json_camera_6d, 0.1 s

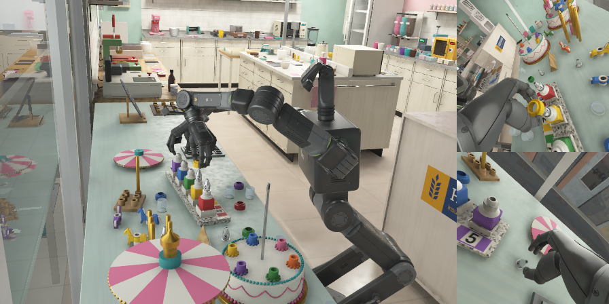R -210 -3 1879, -4 94 34, -95 6 -30, 36, tips 15 21 125, 24 73 125, 6 72 126, -10 40 66, -21 39 59. L -101 35 1485, -4 94 34, -55 -31 77, 31, tips 15 -22 124, 24 -69 125, 6 -69 125, -10 -43 56, -22 -42 51. Base. Camera 724, 5 -94 -35
{"right": {"position": [-0.210, -0.003, 1.879], "rotation": [0.305, 0.334, -0.892, -0.951, 0.065, -0.302], "gripper": 0.036, "thumb": [0.015, 0.021, 0.125], "index": [0.024, 0.073, 0.125], "middle": [0.006, 0.072, 0.126], "ring": [-0.010, 0.040, 0.066], "little": [-0.021, 0.039, 0.059]}, "left": {"position": [-0.101, 0.035, 1.485], "rotation": [-0.832, 0.158, -0.531, -0.553, -0.306, 0.775], "gripper": 0.031, "thumb": [0.015, -0.022, 0.124], "index": [0.024, -0.069, 0.125], "middle": [0.006, -0.069, 0.125], "ring": [-0.010, -0.043, 0.056], "little": [-0.022, -0.042, 0.051]}, "base": [0.000, 0.000, 0.000]}

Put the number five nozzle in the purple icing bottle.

{"right": {"position": [-0.209, 0.010, 1.885], "rotation": [0.305, 0.334, -0.892, -0.951, 0.065, -0.301], "gripper": 0.031, "thumb": [0.015, 0.025, 0.124], "index": [0.024, 0.070, 0.125], "middle": [0.006, 0.070, 0.125], "ring": [-0.010, 0.041, 0.065], "little": [-0.021, 0.039, 0.058]}, "left": {"position": [-0.103, 0.037, 1.488], "rotation": [-0.833, 0.156, -0.530, -0.551, -0.306, 0.776], "gripper": 0.016, "thumb": [0.016, -0.039, 0.120], "index": [0.022, -0.061, 0.123], "middle": [0.007, -0.060, 0.122], "ring": [-0.011, -0.043, 0.056], "little": [-0.022, -0.042, 0.051]}, "base": [0.000, 0.000, 0.000]}
